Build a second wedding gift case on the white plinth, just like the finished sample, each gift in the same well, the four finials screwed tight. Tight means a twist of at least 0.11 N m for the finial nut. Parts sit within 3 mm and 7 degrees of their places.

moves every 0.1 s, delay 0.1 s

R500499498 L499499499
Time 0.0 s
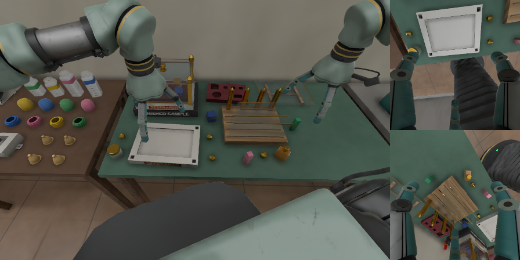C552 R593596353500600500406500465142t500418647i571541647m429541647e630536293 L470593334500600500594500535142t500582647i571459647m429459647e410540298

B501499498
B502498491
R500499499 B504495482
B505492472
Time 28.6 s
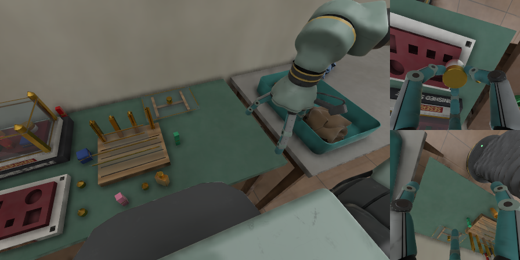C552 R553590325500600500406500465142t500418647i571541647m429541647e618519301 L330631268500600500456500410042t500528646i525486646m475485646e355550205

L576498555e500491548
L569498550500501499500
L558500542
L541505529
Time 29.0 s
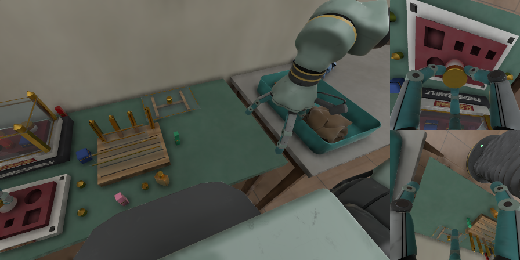C552 R554590325500600500406500465142t500418647i571541647m429541647e618519301 L353631285499600499455499411042t500528646i525486646m475485646e354547218

L525510517
L513509508i481509492m519512491
hold
hold
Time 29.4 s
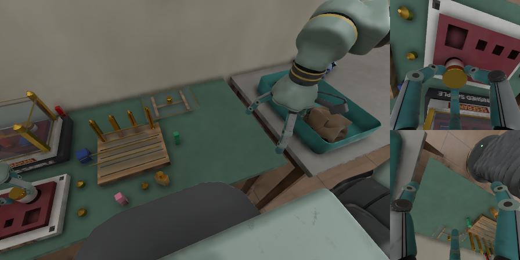C552 R553590325500600500406500465142t500418647i571541647m429541647e618519301 L361633291500600499454499411042t500528646i525486646m475485646e355547227

L501500499
hold
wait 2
L500501499
L500503499500501500500
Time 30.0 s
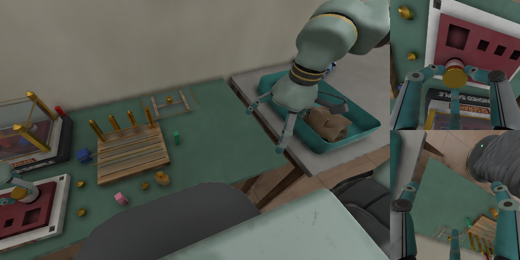C552 R554590325500600500406500465142t500418647i571541647m429541647e618519301 L361634291500600499454499411042t500528646i524486646m475485646e355548227

L500504499t500486495m520511491
L500505499
L500504499
L500504499
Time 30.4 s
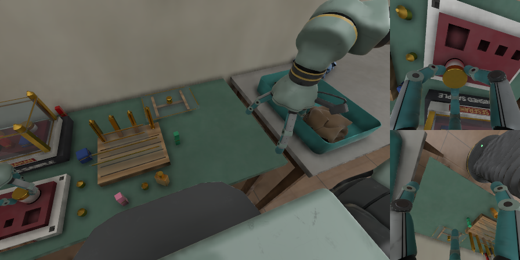C552 R554590325500600500406500465142t500418647i571541647m429541647e618519301 L361635291500600499454499411042t500528646i524486646m475485646e355548228

hold
hold
hold
hold
L501504499
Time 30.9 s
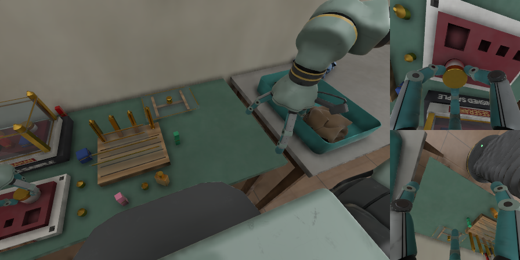C552 R554590325500600500406500465142t500418647i571541647m429541647e618519301 L361636291500600499454499411042t500528646i524486646m475485646e355549228

L501508499
L501510499
L500509499
hold
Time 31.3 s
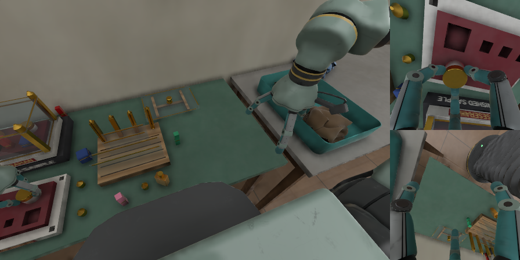C552 R554590325500600500406500465142t500418647i571541647m429541647e618519301 L361639291500600499454499411042t500528646i524486646m475485646e355550229

L500503499t500490497i486507495m516508494
Lt500496499i495502499m506503499
Lt500501500i501500500m499500500
Lt500502500i501499500m498499500
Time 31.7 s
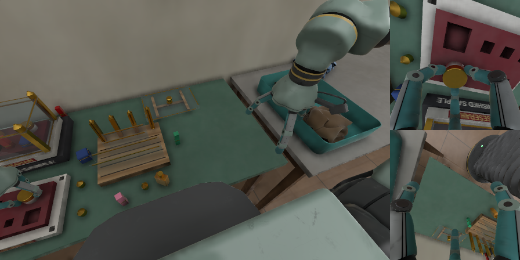C552 R554590325500600500406500465142t500418647i571541647m429541647e618519301 L361640291500600499454499411044t500529646i526485646m474485647e355550229

Lt500503500i502498500m497499500
Lt500504500i503498500m497498500
Lt500505500i505497500m496498500
hold
hold
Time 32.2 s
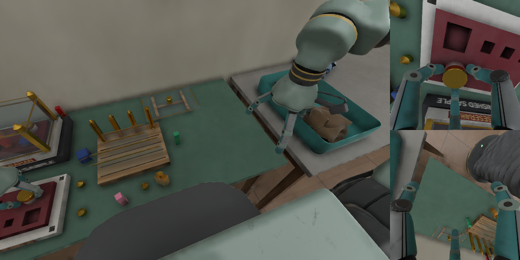C552 R554590325500600500406500465142t500418647i571541647m429541647e618519301 L361640291500600499454499411052t500534646i529483646m471483647e355551229

Lt500501500
hold
hold
L500492499
L501483499t500503500i502499500m498499500
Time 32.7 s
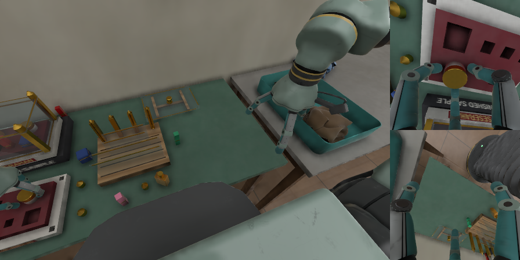C552 R554590325500600500406500465142t500418647i571541647m429541647e618519301 L361640291500600499454499411057t500536646i531482646m469482647e355551229

L502473502500502500500
L505467508500505500500t500502500
L512473521500511500500
L519484535500518500500
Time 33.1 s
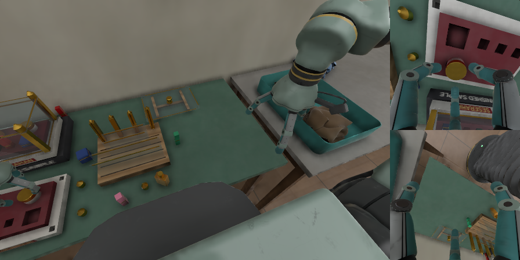C552 R554590325500600500406500465142t500418647i571541647m429541647e618519301 L362632293500600499451499413061t500539646i533481646m467481647e355548228

L527497551500525500500
L533506563501531500500e520498568
L537513570501535500500e527504576
L538516572501536500500
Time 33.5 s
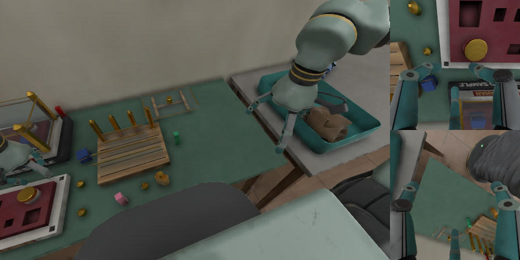C552 R553590325500600500406500465142t500418647i571541647m429541647e618519301 L370631308500600499430499429061t500539646i533481646m467481647e358546242

L536516567501533500500
L532514558501529500500
L525510544501522500500
L518507530501516500500
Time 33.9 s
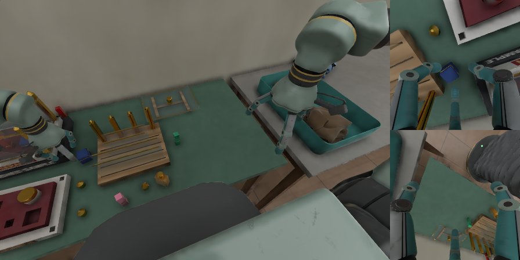C552 R554590325500600500406500465142t500418647i571541647m429541647e618519301 L380637329500600499410500457061t500539646i533481646m467481647e368549264

L510504517
hold
hold
hold
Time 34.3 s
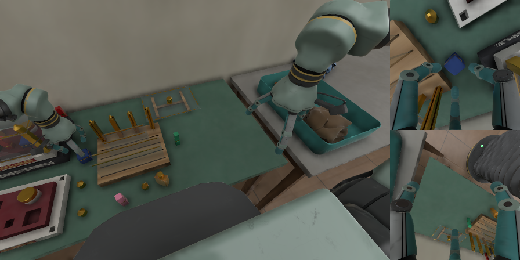C552 R554590324500600500406500465142t500418647i571541647m429541647e618519301 L383638335500600500406500467061t500539646i533481646m467481647e373552271

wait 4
L499499499
hold
hold
hold
L500505499
L500512499501499500500
L501521499
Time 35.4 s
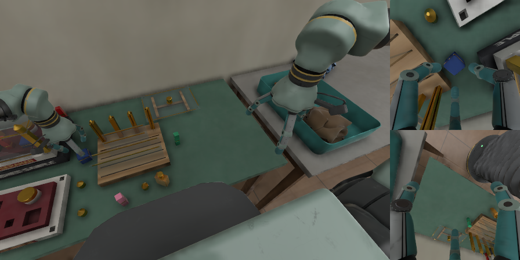C552 R554590325500600500406500465142t500418647i571541647m429541647e618519301 L383638335500600500406500467061t500539646i533481646m467481647e373552271

L501526500
L501525500
L500520500
L500512499
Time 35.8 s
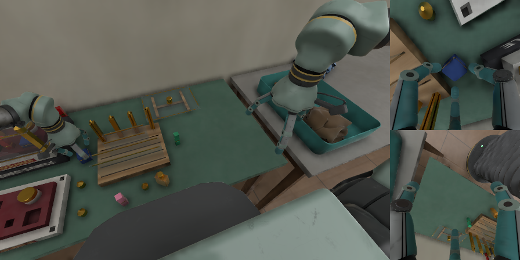C552 R554590325500600500406500465142t500418647i571541647m429541647e618519301 L383646335500600500406500466061t500539646i533481646m467481647e374557272

L500506499
hold
Lt500496500i497502500m504502500
Lt500488500i490506500m511506500
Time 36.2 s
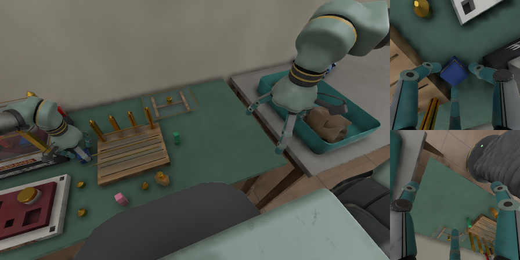C552 R554590325500600500406500465142t500418647i571541647m429541647e618519301 L383649335500600501406500466061t500539646i533481646m467481647e375559273

hold
Lt500499500i498501500m502501500
Lt500496498i493504497m508504497
Lt500489496i485508494m515509493
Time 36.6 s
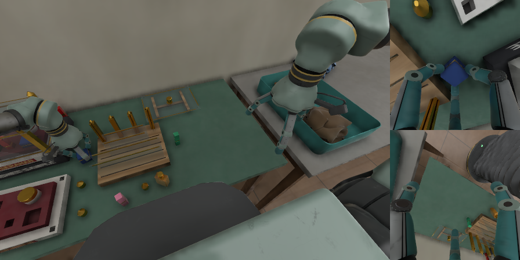C552 R554590325500600500406500465142t500418647i571541647m429541647e618519301 L383649335500600501406500466049t500532647i528484647m472484647e375559273

L500498499t500484494i481511492m520511491
L500492499t500486495
L500485499
L500479499
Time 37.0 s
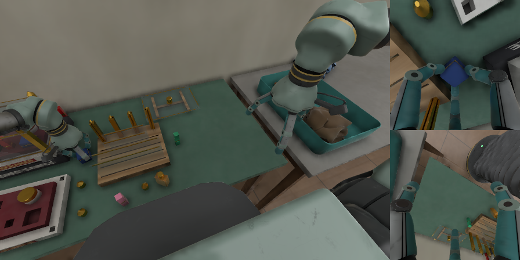C552 R554590325500600500406500465142t500418647i571541647m429541647e618519301 L383648335500600501406500466045t500530646i527485646m474485646e375559272

L500477499m518511492
L500482499i481509492
L500489499
hold
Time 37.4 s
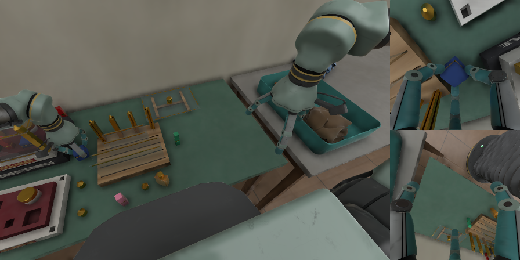C552 R554590325500600500406500465142t500418647i571541647m429541647e618519301 L383642335500600501406500466045t500530646i527485646m474485646e374555272

hold
hold
L499496493500501500500
L496493485500502500500
L492487470500504500500
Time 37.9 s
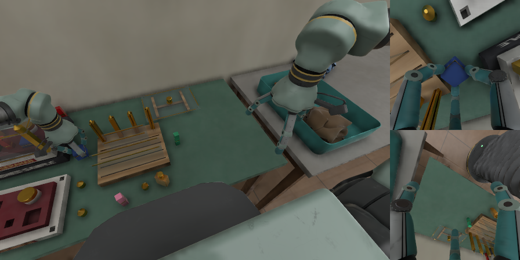C552 R554590325500600500406500465142t500418647i571541647m429541647e618519301 L383641335500600500406500467045t500530646i527485646m473485646e373554271

L489482456500506500500
L486476442500507500500
L484472432500509499500
L483469426500510499500e469475428
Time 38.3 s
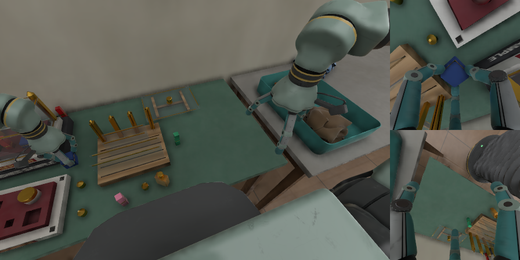C552 R554590324500600500406500465142t500418647i571541647m429541647e618519300 L380636321500600501404500472045t500530646i527485646m473485646e366549261

L483470423500510499500
L483475422500510499500
L484482423500510499500i482508493m519509492
L485492431500510500500e488508426
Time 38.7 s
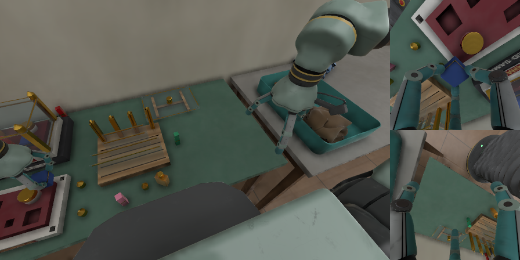C552 R554590325500600500406500465142t500418647i571541647m429541647e618519301 L374627298500600502401501483045t500530646i527485646m473485646e357543237

L488502442500508500500
L491515456500506500500
L494524469500504500500
L496526481
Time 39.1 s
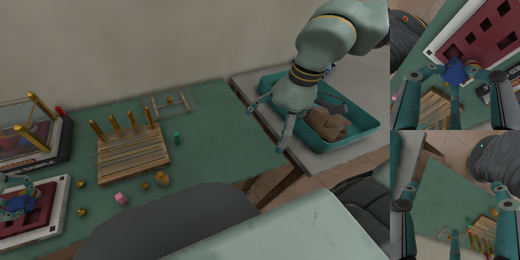C552 R554590325500600500406500465142t500418647i571541647m429541647e618519301 L371628281501600502400501491045t500530646i527485646m474485646e354546217

L498523489
L499515494
L500508497
hold
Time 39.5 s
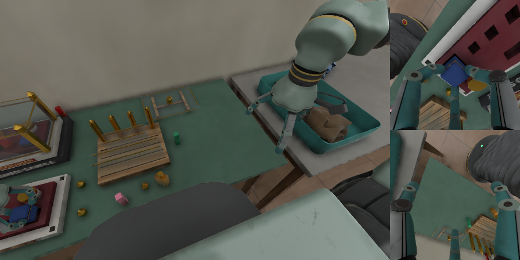C552 R554590325500600500406500465142t500418647i571541647m429541647e618519301 L370635277501600502400501493045t500530646i527485646m474485646e354549213

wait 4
L501499500
hold
hold
L501501500
L501503501
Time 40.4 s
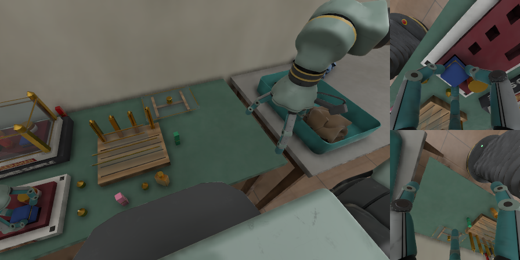C552 R553590325500600500406500465142t500418647i571541647m429541647e618519301 L370635277501600502400501493045t500530646i527485646m474485646e354549213

L501504501
L501505500
L501505499500499500500
L501505499
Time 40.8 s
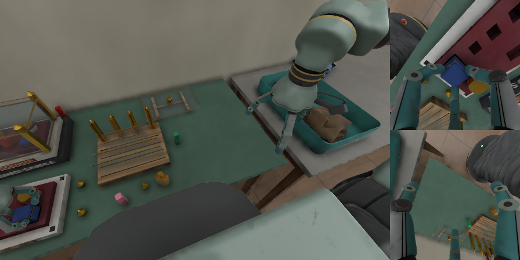C552 R553590325500600500406500465142t500418647i571541647m429541647e618519301 L370637278501600502400501493045t500530646i527485646m474485646e354549214

hold
Li481507493
hold
hold
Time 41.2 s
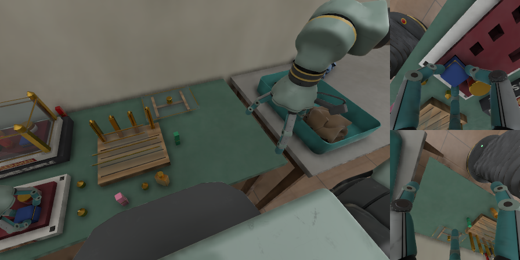C552 R553590325500600500406500465142t500418647i571541647m429541647e618519301 L370638278501600502400501492045t500530646i527485646m474485646e354550215

L500503499
L500508499
L500510499
L501510499
hold
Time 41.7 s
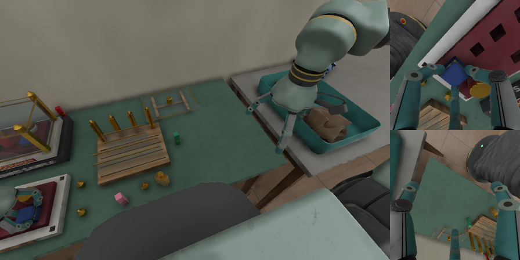C552 R553590325500600500406500465142t500418647i571541647m429541647e618519301 L370640278501600502400501492045t500529646i527485646m474485646e354550215

Lt500490497i486506495m515508495
Lt500497499i495502499m505503499
Lt500501500i501500500m499500500
Lt500502500i502499500m498499500
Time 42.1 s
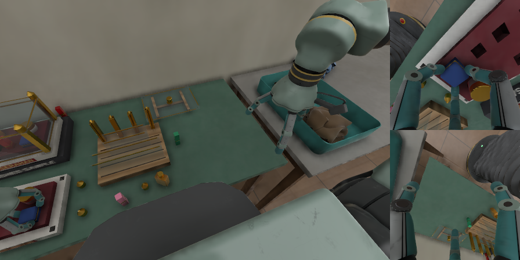C552 R554590325500600500406500465142t500418647i571541647m429541647e618519301 L370642278501600502400501492046t500530646i527484646m473485647e354551216

L500500499t500503500i503498500m498498500
Lt500504500i503498500m497498500
Lt500506500i504497500m496497499
Lm496498500
hold
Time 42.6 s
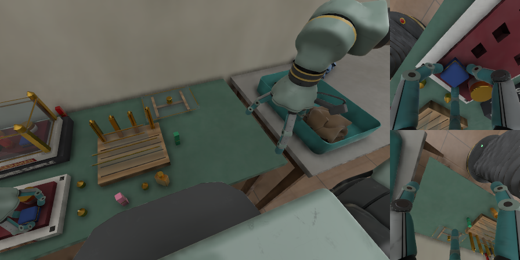C552 R554590325500600500406500465142t500418647i571541647m429541647e618519301 L370642278501600502400501492055t500535646i531482646m469483647e354551216

hold
hold
Lt500501501i501500501
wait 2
L500492499
L501484499500501500500t500495500i496502500m504502500
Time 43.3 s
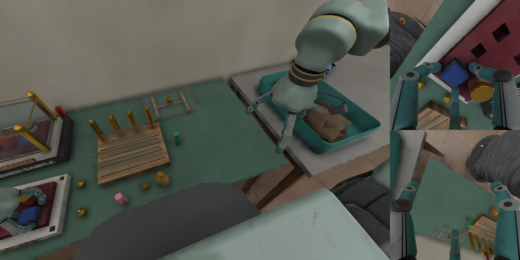C552 R553590325500600500406500465142t500418647i571541647m429541647e618519301 L370642278501600502400501492062t500539647i534481647m467481647e354551216

L505472501500503500500t500494500i495503500m505502500
L511466503500507500500t500494500i495503500
L523469507500515500500t500495500i495503500m504502500
L537478511500524500500t500495499i494503499m505503499
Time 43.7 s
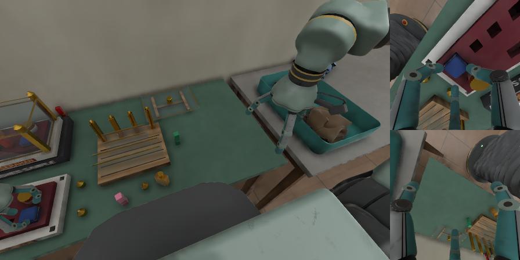C552 R554590325500600500406500465142t500418647i571541647m429541647e618519301 L372634278501600502400501496051t500533647i529483647m471483647e354549214

L554486517500535501500t500498500i497501500m502502500
L567491521500544501500m501501500
L577493523500550501500e510486568
L581493524500554501500
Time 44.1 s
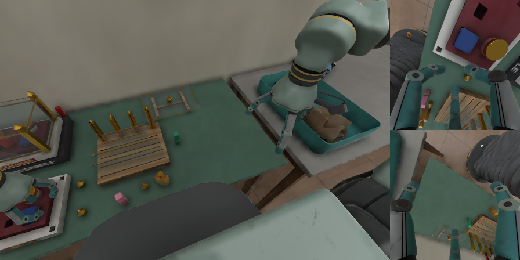C552 R554590325500600500406500465142t500418647i571541647m429541647e618519301 L388629284501600501405500533045t500530647i526485647m474485646e355546223

L583493524500555500500
L584494524500556500500
L585496525500555500500e541488587
L585498525500555500500
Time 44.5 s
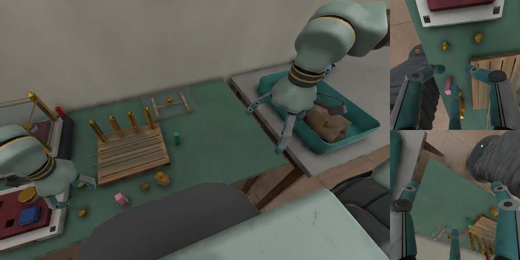C551 R555593327500600500406500466142t500418647i571541647m429541647e620521303 L415630295500600501440499580045t500530647i526485647m474485646e362545252

L585500525500556500500
L584501525500556500500
L583502524500555500500
L580502523500552500500e573494562
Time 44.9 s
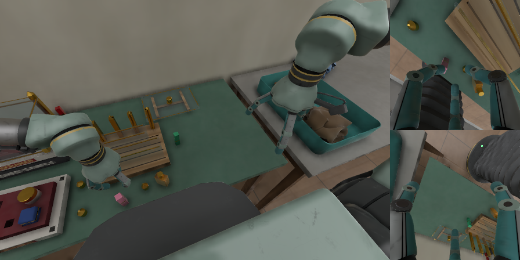C552 R553590325500600500406500465142t500418647i571541647m429541647e618519301 L439628300500600500496500600045t500530647i526485647m474485646e377539275

L571502520500546500500
L561501517500539499500
L545501512500529499500
L530501508500520499500
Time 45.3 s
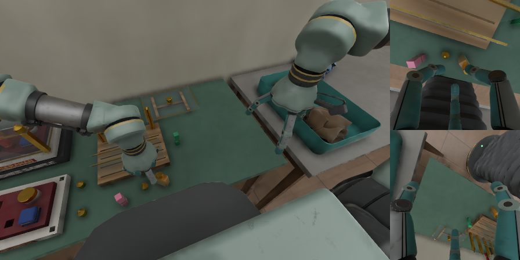C552 R553590325500600500406500465142t500418647i571541647m429541647e618519301 L461629307500600500544500590045t500530647i526485647m474485646e398538292

L516500504501512500500
hold
L502499500
hold
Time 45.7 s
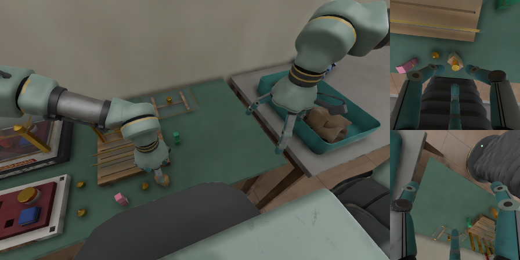C552 R553590325500600500406500465142t500418647i571541647m429541647e618519301 L467629309500600500556500583045t500530647i526485647m474485646e406538296

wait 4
L499500498
hold
hold
hold
L499505499500501499500
L500511499
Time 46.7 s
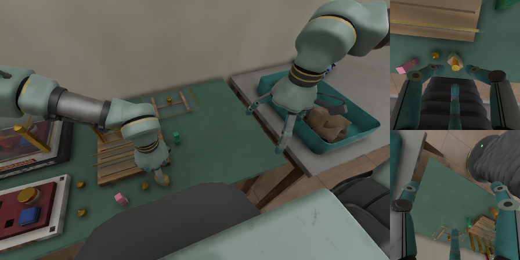C552 R553590325500600500406500465142t500418647i571541647m429541647e618519301 L467629309500600500556500583045t500530647i526485647m474485646e406538297

L500520499500502500500
L500526500
L501525499500501500500
L500520499
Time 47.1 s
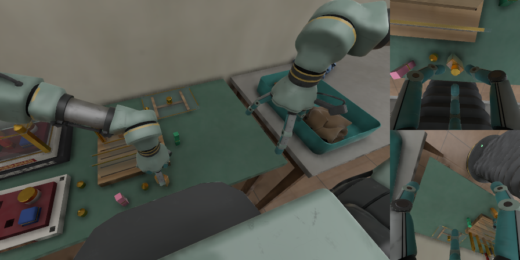C552 R553590325500600500406500465142t500418647i571541647m429541647e618519301 L467635309500600500557500582045t500530647i526485647m474485646e406541297

L500512499
hold
hold
Lt500495500i496503500m503502500
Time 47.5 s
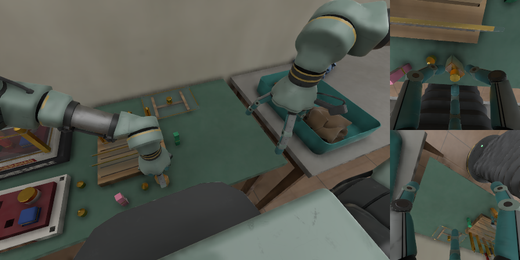C552 R553590325500600500406500465142t500418647i571541647m429541647e618519301 L467639309500600500557500582045t500530647i526485647m474485646e407546298

Lt500487500i489507500m510506500
Lt500487500m510506500
Lt500487500i489507500m511506500
Lt500494500i494503500
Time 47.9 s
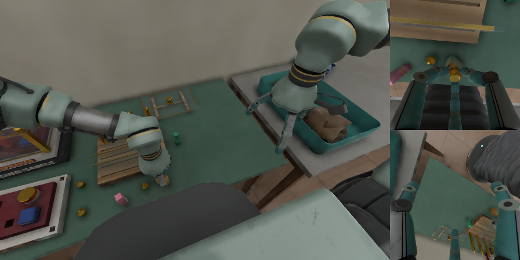C552 R553590325500600500406500465142t500418647i571541647m429541647e618519301 L467639309500600500557500582024t500519647i517490647m482490647e407546298

Lt500495500i495503500
L499498499t500497499i497502498m502501499
L499493499t500492496i490506494m508505495
L499486499t500487493i483510490m515509491
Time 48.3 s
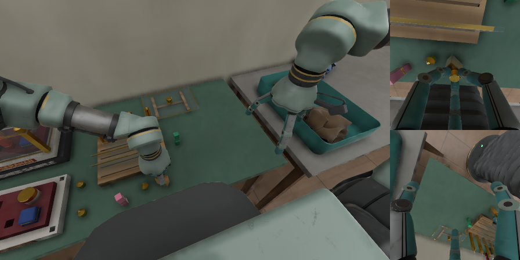C552 R553590325500600500406500465142t500418647i571541647m429541647e618519301 L467639309500600500557500582017t500515648i514492648m485491647e407546298

L500479499t500484491i480512487m519511488
L500477498
L500481498
hold
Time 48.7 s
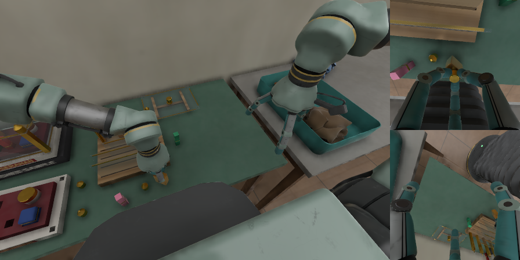C552 R553590325500600500406500465142t500418647i571541647m429541647e618519301 L467634309500600500557500582014t500513646i513492647m486492646e406542297

hold
hold
hold
L493495497500499500500
L484491495500498500500
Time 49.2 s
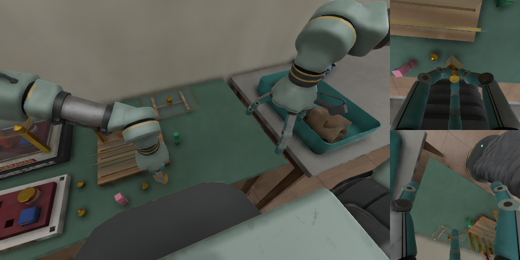C552 R553590325500600500406500465142t500418647i571541647m429541647e618519301 L467632309500600500557500582014t500513646i513492647m486492646e406540297

L467484492500496500500
L450478490500493500500
L434474487500491500500e444473457
L423472485500489500500
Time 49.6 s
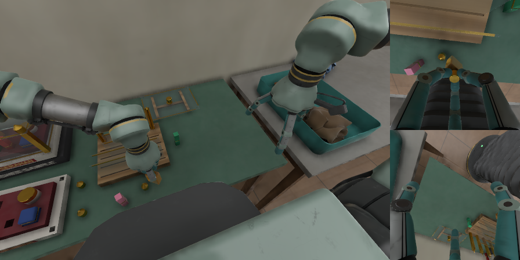C552 R553590325500600500406500465142t500418647i571541647m429541647e618519301 L459628307500600500555500584014t500513646i513492647m486492646e398537292

L416474483500488500500
L413477482500488500500
L412483482500487500500
L411488482500487500500
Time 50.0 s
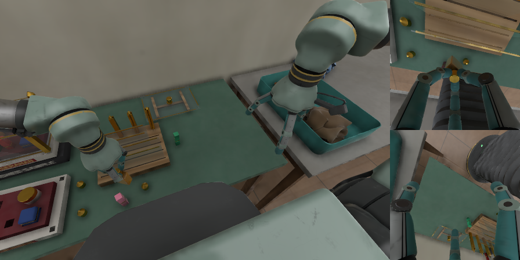C552 R553590325500600500406500465142t500418647i571541647m429541647e618519301 L434620303501600500544499590014t500513646i513492647m486492646e379529274

L411492482500487501500e454508423
L410493482499487501500e459519423
L410494482499487501500e467520427
L410494482499487501500e473524430
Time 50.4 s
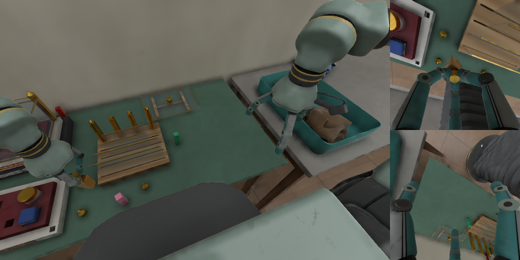C552 R554590325500600500406500465142t500418647i571541647m429541647e618519301 L407617298501600501531499595014t500513646i513492647m486492646e363530249

L410494481500488501500
L410495481500488501500
L410496481500487501500e491517454
L410499482500487501500
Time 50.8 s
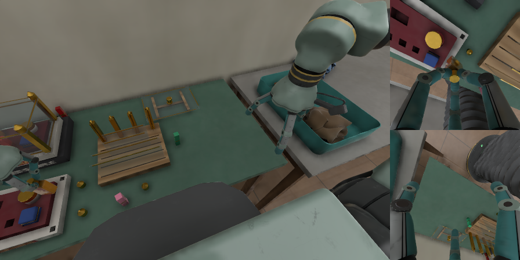C552 R554590325500600500406500465142t500418647i571541647m429541647e618519301 L379616292500600500518500598014t500513646i513492647m486492646e356537228

L411506482500487501500
L414513483500488501500
L424519484500489501500
L437522487500491501500
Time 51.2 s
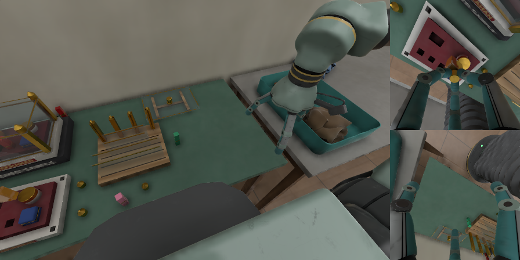C551 R555592327500600500406500466142t500418647i571541647m429541647e620521303 L352619291501600500504500600014t500513646i513492647m486492646e356544222

L457522491500494501500
L475520494
L489514497
hold
